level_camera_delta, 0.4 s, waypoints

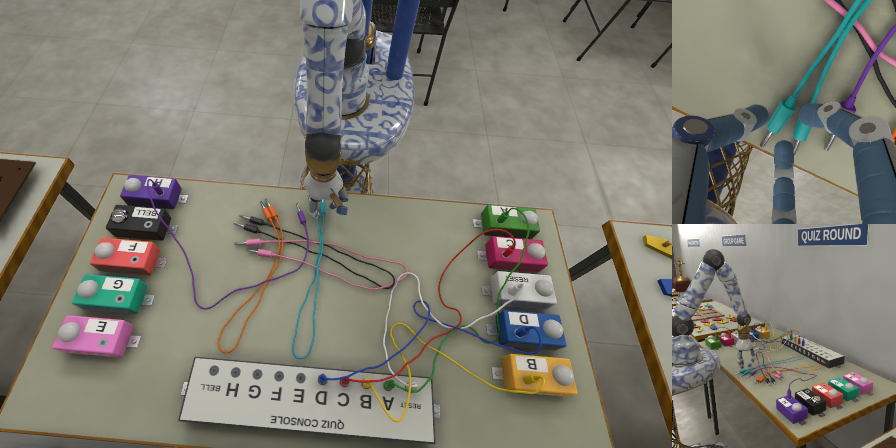R -7 799 507, 0 100 6, -100 0 1, 31, tips 0 -23 147, 21 11 147, -20 12 147. Base. Camera 844, 3 87 49, 100 -3 0

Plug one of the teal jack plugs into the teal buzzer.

R500503502500500500499t500500500i500500500m500500500
